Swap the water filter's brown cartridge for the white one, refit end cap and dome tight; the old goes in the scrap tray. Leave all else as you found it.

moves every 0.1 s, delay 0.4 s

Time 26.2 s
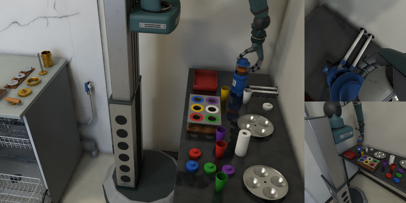C535 R623683592441580512578560484068t516505624i521588625m503589625e588547581

R494500503500460501500t500502500i500498500m500499500
R495500501500474500500t500498500i500502500m500501500
R497500500500487500500t500496500i500503500m500503500
Rt500493500i500507500m500506500
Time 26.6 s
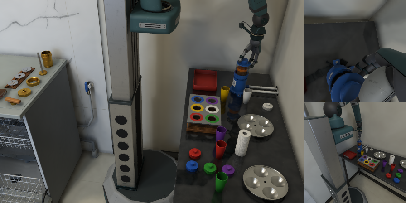C535 R623683594451580465565560546068t515506624i521588625m503589625e587548587

Rt500491500i499509500m500509500
Rt500494500
Ri499502500m501503500
R500500499501500497500t500497500i500502500m501502500
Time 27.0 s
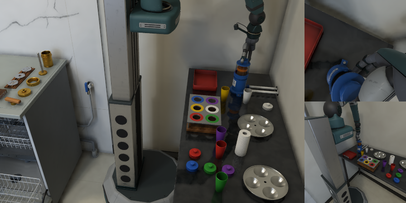C535 R622683594471580448540560569072t515503624i522591625m503591625e586547590

R498499498503501488500i500501500
R496498497505501479500t500502500i500498500m500499500
R494498496506500473500t500508501i500494501m500497500
R493499497506500469500t500504500i500495500m500495500
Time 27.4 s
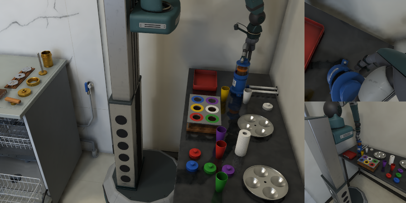C535 R621683594470580448540560569088t515496624i521599625m504599625e586547590

R494501498507500468500t500499500i500499500m500499500
R495502498506500469500t500504500i500496500m500498500
R497503498505500473500t500505500i500494500m500493500
R497503499504500480500t500510500i500488500m500488500
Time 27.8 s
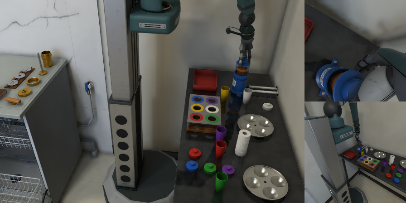C535 R621683593494588453554542572086t515497625i521597625m504599625e584541588

R499502500502500489500t500509499i500489500m500488500
R500501500t500509499i500490500m500489500
Rt500499500i500499500m499500500
Rt500507501i500496500m500499500
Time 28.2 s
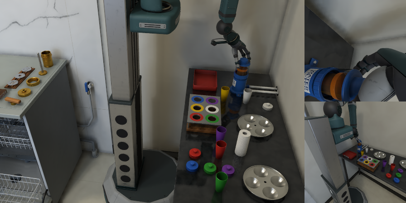C535 R620684592533586462566508575077t515501625i521592626m504595625e586546589

R500498499t500516500i500491500m500497499
R500489499t501521499i500488499m500494499
R500478500t501519499m500494499
R500467500t501519498i499486499m500492499
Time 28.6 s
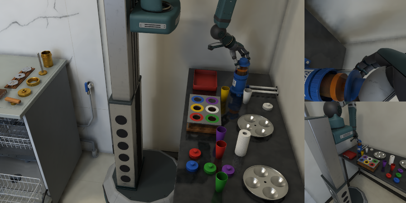C535 R620684593541583464566500575065t515505624i521585626m504585626e587550589

R502463502
R507467507500499500500t500519498
R513475514500497500500
R522487523500496500500
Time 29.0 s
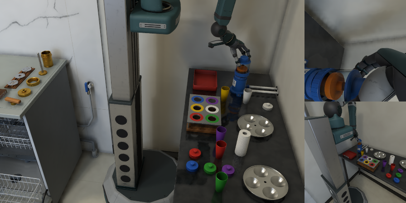C535 R620679592541584463566500575063t515507625i521585625m504585625e585545589

R530496531500495500500
R533503536500494500500
R532510536500494500500
R526524530500496500500
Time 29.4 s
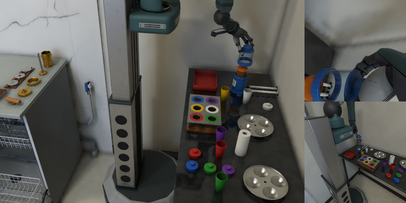C535 R623665596542584464565500576063t515506625i521585625m504585625e578532589

R519537522501497500500
R510547513
R502552505
R498553501
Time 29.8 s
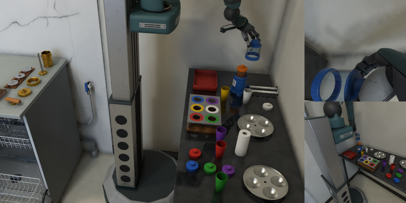C535 R637667610544584468558501581063t515506624i521585625m504585625e579535595

R498550500
R498542501
R498532500
R499520500
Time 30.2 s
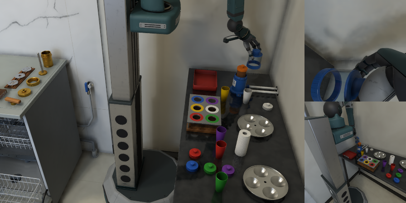C535 R642686616545584469556500583063t515506624i521585625m504585625e586554600

R499512500t500513500i500491500m500496500
R499506500t500503500i500498500m500499500
Rt500498500i500502500m500502500
R500500500t501496500i500504500m500503500
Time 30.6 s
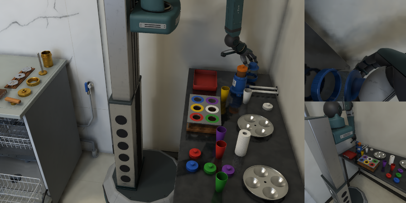C535 R642704616545584469556500583063t515506624i521585625m504585625e589572601

R500499500t501494500i500507500m500508500
Rt501488500i500513500m500514500
Rt500492500i500510500m500511500
Rt500496500m500506500
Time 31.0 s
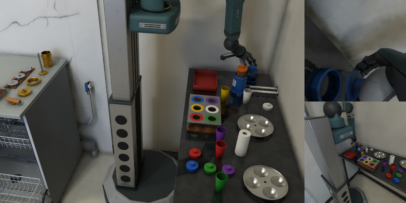C535 R642708616545584469556500583065t514505624i521586625m504586626e589575601

hold
R500496500i500499500
R500486500501501501500
R500473500502502501500
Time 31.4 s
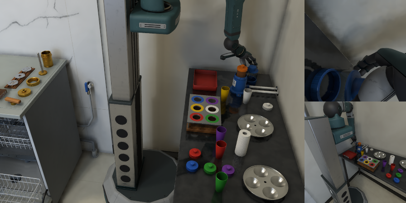C535 R642707616545584469556500583088t515494625i521598626m504598626e589575601

R500461499503503502500
R498453496505506504500t500507500i500496500m500493500
R494452490508511506500t500509500m500490500
R488456482511516508500t500505500i500496500m500496500
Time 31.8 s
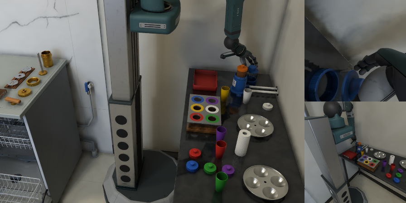C535 R642705616545584470557500582088t515495625i521598626m504599626e589572601

R481466473515523511500t500502500i500496500m500496500
R476478467517528513500t500502500i500496500
R474489464517529512500t500500499i501500500m500501500
R475497465515528510500t500503500i500499500m500500499
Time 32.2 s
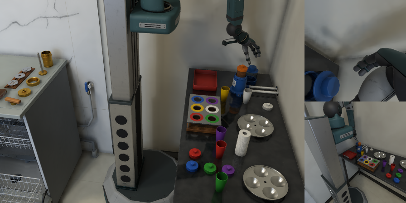C535 R640686615537589472565497576079t515500625i521595626m504594626e586553598

R478505469513525508500t500498500i500501500
R482513475510520507500t500503500i500497500m500497499
R489523484506512504500i500496500m500496500
R496527492502506502500m500495501
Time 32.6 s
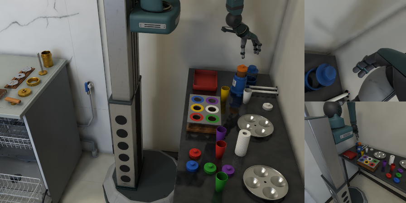C535 R629676603512598486589495545072t516503625i521591626m504590626e582538590

R499523497t500504500i500496500m500495501
R500516499500500500500t499511500i500489500m500489500
R499509499t499511500i500489500m500488500
R500503500t500511500i500489500m500489500
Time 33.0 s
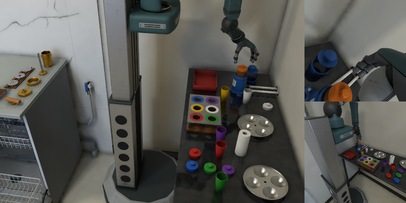C535 R621681593501600499599500516069t516505625i521589626m504589625e585541584

Rt500503500m500498500
Ri500498499m500499499
Rt501508499i500496499m500498499
Rt501513498i500493499m500496499
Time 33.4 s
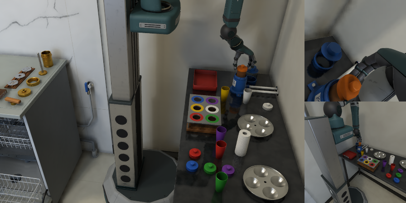C535 R621689592500600500599500514050t515514625i521580626m504579626e588548583

R500498499t501513498
R500490500t500514498i499490499m501493499
R500483503500499500500
R500483512500497500500
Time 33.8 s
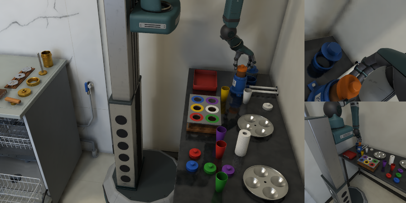C535 R621689592500600500599500514048t515514625i521577625m504577625e588548584

R499487523500494500500
R500493535500492500500
R500499545500490500500
R500503550500488500500
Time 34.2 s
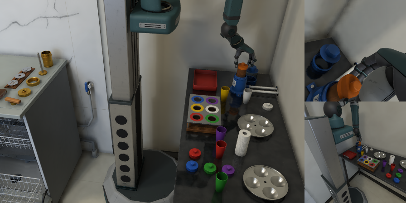C535 R621685593500600500599500515046t515515624i521576626m504577626e586544584

R499509550500489500500
R498521545500490500500
R499532537501492500500
R499542524501495500500
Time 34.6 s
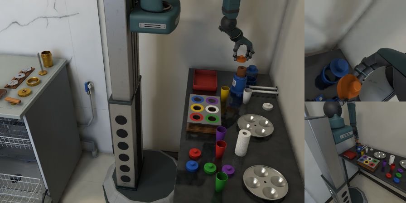C535 R621682606500600500596500526046t515515624i521576626m504576626e583542592

R499548513
R499551505
R499548501
R499539499
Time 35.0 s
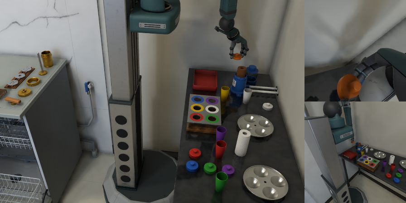C535 R621690625500600499591500541046t515515624i521576626m504576626e583551604

R499529499
R499519500
R500512500t501509499i500494499m500496499
R500506500t500502500i500499500m500499500
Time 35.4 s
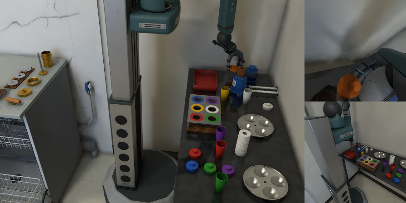C535 R620711629500600500591500542046t515515624i521576626m504576626e586571608

R500502499t500498500i500502500m500502500
R500500499t500497500i500504500m500504500
Rt500494500i500508500m500508500
Rt500487500i500514500m500515500
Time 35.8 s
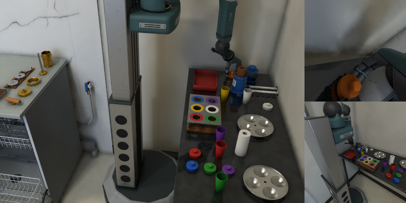C535 R620721629500600500591500542046t515515624i521576626m504576626e586581608

R500499500t500491500i500511500m500516499
Rt500495500m500514499
Ri500501500m500504500
R500497500m500497501
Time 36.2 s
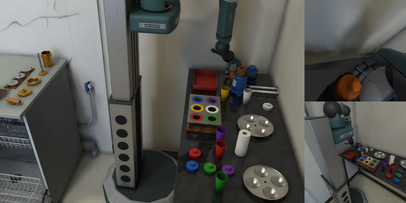C535 R620721628500600500591500542053t515511624i521580626m504579625e586582608

R500486500501501500500
R500473500501502500500m500496500
R500460499502503500500
R500452499503504500500
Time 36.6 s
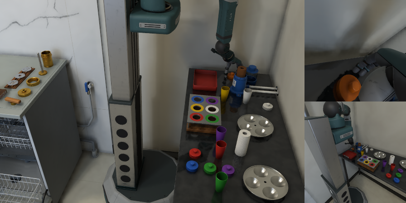C535 R620721629500600500591500542075t515503625i521591626m504596625e586581608

R500449497503505501500
R500450492505508501500t500504500i500497500m500495500
R500453482508514501500
R500461470512521501500i500497500
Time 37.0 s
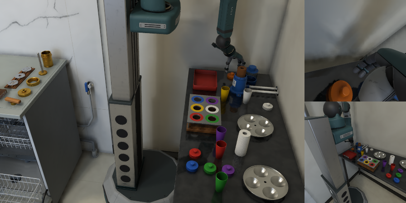C535 R620710628500600502592499540073t515503625i521590626m504591625e586571608

R500473458516528500500t501500500i500501500m500499500
R500485450519532500500t500505500i500497500m500498500
R500494448519532499500t500499500i500501500m500499500
R499501450518530498500t500505500i500497500m500498500
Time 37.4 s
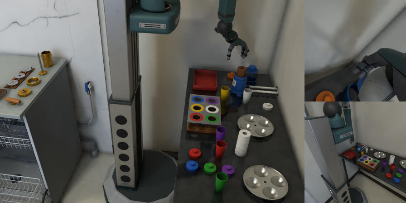C535 R620689625500599511596497527067t515505625i521588626m504587625e583550603

R498506456515526498500t500503500i500496500m500498500
R499512466512520498500i500497500m500496500
R499521479507512499500t500504500i500497500
R500527489503506499500t500511500i500489500m500489500
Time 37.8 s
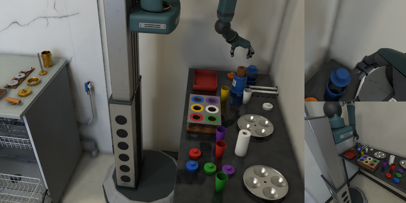C535 R621680606511593534598496481063t515508625i521587626m504585625e585545590

R501523495t500511500m500488500
R500516497t500511500i500488500m500489500
R499508498t500498500m500499500
Rt500503499i500496499m500498499
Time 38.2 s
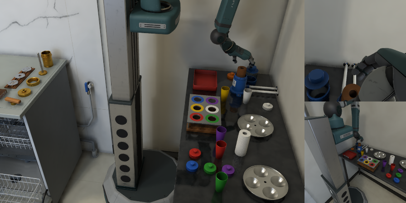C535 R620685593525585546588500452057t515511625i521584626m504582625e590554581

Rt500512497i499493498m500496498
Rt501521495i499489497m500494498
R500497500
R500488500t500513498i500492498m500496499
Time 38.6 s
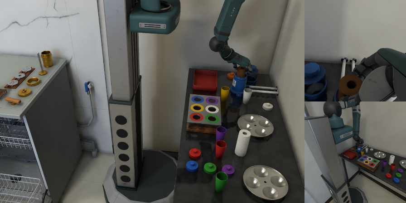C535 R621692591527585546587499451040t516518625i521573626m504573626e592562580

R500476500
R500465501
R500460501
R498463502t501516497i499490498m500495499
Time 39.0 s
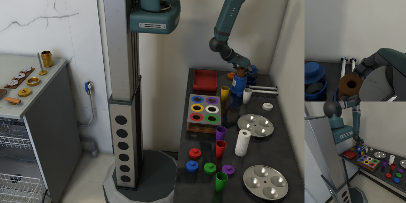C535 R621692591526585546587500451037t515520624i521572625m504572625e592562580

R493470506500498500500t501518497i499489498m500494499
R482483515500496500500t501519496i499488498
R472494523500493500500m501494498
R464499530500491500500i500487497
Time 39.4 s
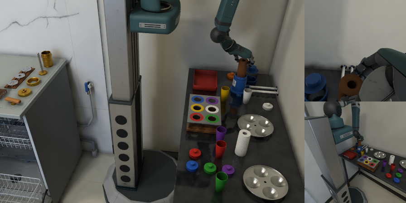C535 R621678591526585546587500451038t515519624i521572625m504572625e588548579

R459500533500489500500
R457502535500488501500
R458506535500487501500
R461516533501487500500
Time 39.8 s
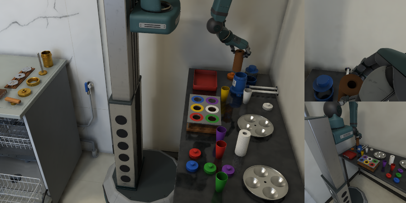C535 R613670597524585547590499456037t515520624i521573626m504572625e584540584

R466528528501488500500
R478540519500492500500
R489547510500496500500t502518496i499489497
R495544504t502517496
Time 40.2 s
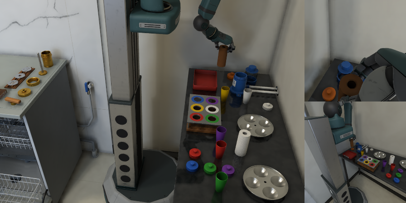C535 R595671611514585550596500473037t515520624i522572625m504572625e582543597

R498534501t502519496i499488497
R499522500500500500500
R500513500t501512498i499492499m500496499
R500506500t500503500i500498500m500499500
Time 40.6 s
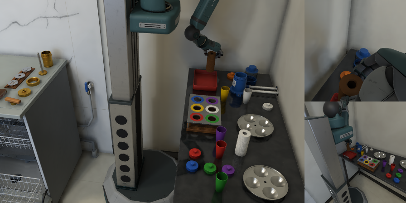C535 R585687619508585552599500485037t515520624i522572625m504572625e584564609

Rt500498500i500502500m500502500
Rt500496500i500503500m500504500
Rt500494500i500507500m500507500
Rt500488500i500513500m500513500
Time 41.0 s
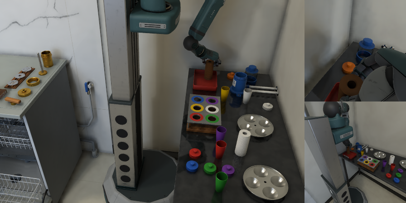C535 R584698620508585552599500486038t515519624i521572625m504572625e585576610

Rt500491500i500511500
R500499500i500506500m500507500
Rt500499500
hold
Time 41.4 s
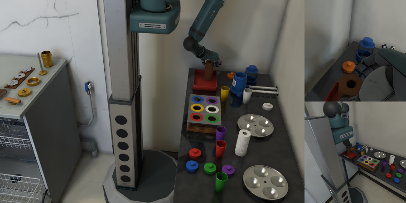C535 R584699620508585552599500486045t515516624i521576625m504576625e585576610

hold
R500491500498498499500
R500478500495495498500
R501465499492492496500
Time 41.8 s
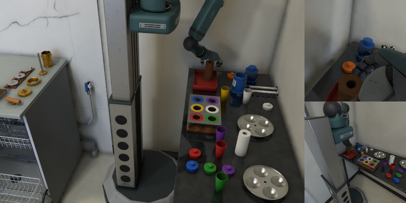C535 R584698620508585552599500486064t515507624i521586626m504586625e585576610

R501456497490490495500
R505461486490494495500
R510473471490500496500
R514486459491505497500
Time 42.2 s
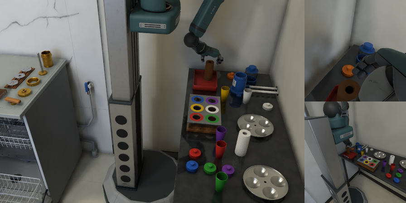C535 R584692619507587548600497491064t515507625i521586626m504586625e585571610

R516495453492508497500
R516499450492509497500
R516500450492510498500
R516500449492510499500
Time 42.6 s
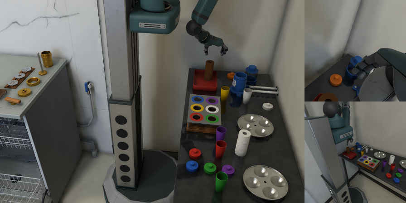C535 R587678610511593535599489497064t515507625i521586626m504586625e584552603

R515500448491509499500
R513500447491508500500
R512500447491508501500
R511500447491507501500
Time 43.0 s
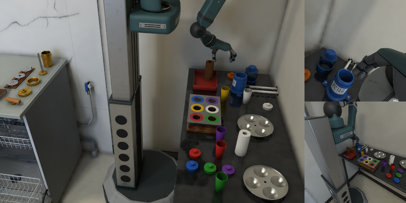C535 R595677589518596522598485485064t515507625i521586626m504586625e588550584

R510500447490506501500
R509499447490505502500
R508499447490504503500
R505500446489503503500
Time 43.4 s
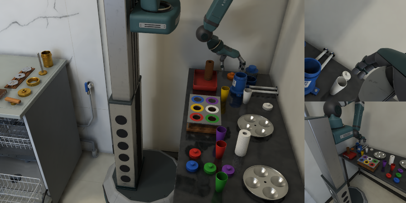C535 R601677566519598507595483476064t515507625i521586626m504586625e588547565

R503500446489503504500
R502500446490502504500
R500500446489501505500
R497500447489500506500
